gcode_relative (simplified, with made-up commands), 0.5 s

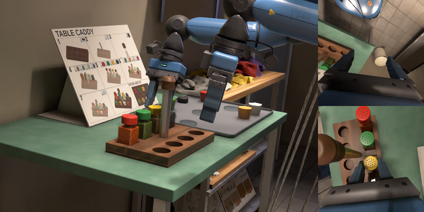R 476 -47 96, 7 40 -92, 99 -15 1, 39. L 267 238 175, 17 3 -98, -12 99 0, 94. Base. Camera 46 1284 422, 30 -93 -23, -94 -32 8

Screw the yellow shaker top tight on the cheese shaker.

T1 G91 G1 X-2.1 Y0.3 Z-0.1 A0.4 B-0.1 C-24.7 S54.9
